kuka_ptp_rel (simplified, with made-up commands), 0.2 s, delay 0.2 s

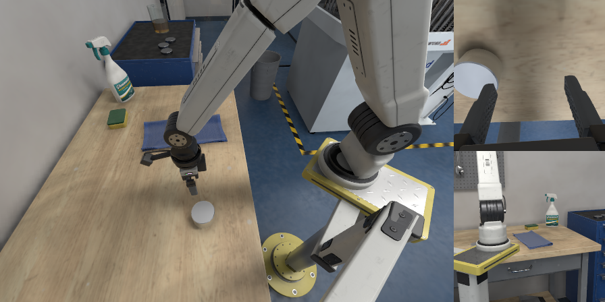R joints -42 29 115 0 35 -8, 410 268 89, 0 0 -100, 77 -64 0, 68. Camera 166 407 531, 42 -48 -77, -76 -65 0

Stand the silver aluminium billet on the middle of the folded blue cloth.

PTP_REL {A1 -4.32, A2 -1.64, A3 3.96, A4 -0.01, A5 -2.31, A6 4.33}
